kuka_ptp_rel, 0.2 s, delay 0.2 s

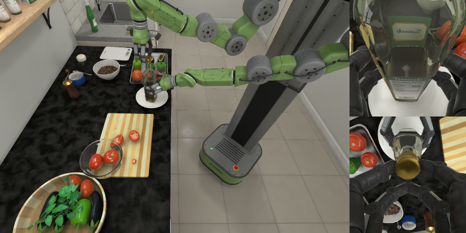R joints 37 26 77 15 75 -165 10, 495 -509 293, 0 0 -100, 88 47 0, 25, tips 18 -20 146, 18 21 146, -18 5 145, -18 -5 145. L joints -58 48 11 17 21 -16 75, 487 -494 121, 41 -79 -45, -89 -46 0, 54, tips 19 35 146, 18 -35 146, -18 -35 146, -18 36 146. Torso joints 774. Camera 940 114 791, -46 -41 -79, -70 71 4

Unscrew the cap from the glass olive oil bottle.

R: PTP_REL {A1 -0.75, A2 -0.49, A3 0.95, A4 -0.50, A5 0.04, A6 -0.03, A7 -21.91}
R: GRIP(10.2)
L: PTP_REL {A1 -0.01, A2 -0.14, A3 0.19, A4 0.00, A5 -0.07, A6 -0.04, A7 0.09}
L: GRIP(39.6)
